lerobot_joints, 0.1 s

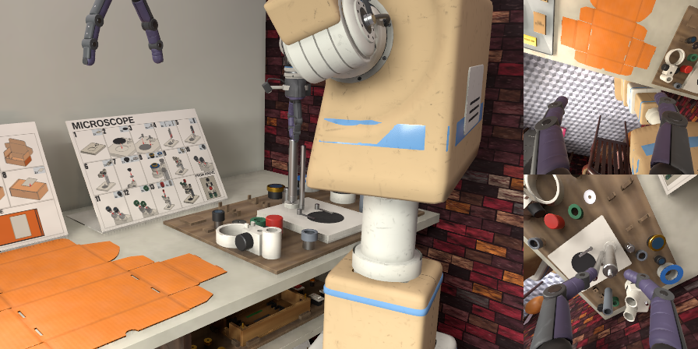R joints 130 45 -130 118 -69 19 -148, 350 -332 229, 0 0 -100, 57 -82 0, 39, tips 0 -28 146, 0 28 147. L joints 159 24 -136 98 -78 57 -126, 350 289 439, 0 0 -100, 0 -100 0, 126, tips 0 75 146, 0 -74 147. Torso joints 532. Base. Camera -214 899 452, 46 -86 -24, -88 -47 1
{"right_j1.pos": 130.2, "right_j2.pos": 45.0, "right_j3.pos": -130.2, "right_j4.pos": 117.6, "right_j5.pos": -68.7, "right_j6.pos": 18.7, "right_j7.pos": -148.4, "right_grip.pos": 31, "right_thumb_x.pos": 0.0, "right_thumb_y.pos": -28.3, "right_thumb_z.pos": 146.2, "right_index_x.pos": 0.0, "right_index_y.pos": 27.6, "right_index_z.pos": 146.5, "left_j1.pos": 159.0, "left_j2.pos": 24.2, "left_j3.pos": -135.5, "left_j4.pos": 97.7, "left_j5.pos": -78.2, "left_j6.pos": 56.9, "left_j7.pos": -126.2, "left_grip.pos": 100, "left_thumb_x.pos": 0.0, "left_thumb_y.pos": 74.6, "left_thumb_z.pos": 146.0, "left_index_x.pos": 0.0, "left_index_y.pos": -74.1, "left_index_z.pos": 146.5, "t1.pos": 531.9, "forward.pos": 0.0, "left.pos": 0.0, "turn_left.pos": 0.0}

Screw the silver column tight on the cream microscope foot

{"right_j1.pos": 129.6, "right_j2.pos": 44.9, "right_j3.pos": -130.7, "right_j4.pos": 117.9, "right_j5.pos": -67.9, "right_j6.pos": 17.6, "right_j7.pos": -156.5, "right_grip.pos": 31, "right_thumb_x.pos": 0.0, "right_thumb_y.pos": -27.9, "right_thumb_z.pos": 146.2, "right_index_x.pos": 0.0, "right_index_y.pos": 27.6, "right_index_z.pos": 146.5, "left_j1.pos": 159.0, "left_j2.pos": 24.3, "left_j3.pos": -135.5, "left_j4.pos": 97.7, "left_j5.pos": -78.2, "left_j6.pos": 56.9, "left_j7.pos": -126.2, "left_grip.pos": 100, "left_thumb_x.pos": 0.0, "left_thumb_y.pos": 74.6, "left_thumb_z.pos": 146.0, "left_index_x.pos": 0.0, "left_index_y.pos": -74.1, "left_index_z.pos": 146.5, "t1.pos": 531.9, "forward.pos": -0.1, "left.pos": 0.0, "turn_left.pos": 0.0}
